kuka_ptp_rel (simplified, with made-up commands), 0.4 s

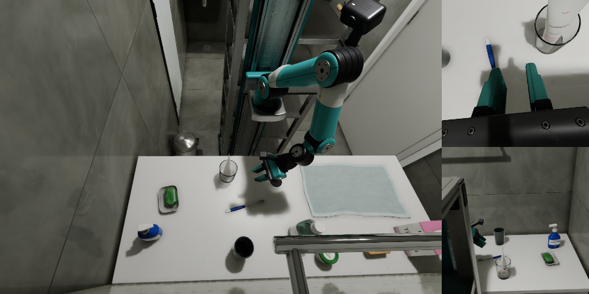R joints -15 35 129 45 17 85, 589 -193 174, 7 -68 -73, -99 -12 1, 29. Torso joints 914. Camera 890 -394 915, -51 7 -86, 6 100 4

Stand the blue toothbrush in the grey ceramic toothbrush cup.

PTP_REL {A1 -1.46, A2 12.70, A3 -10.51, A4 -2.46, A5 -3.72, A6 -0.51}
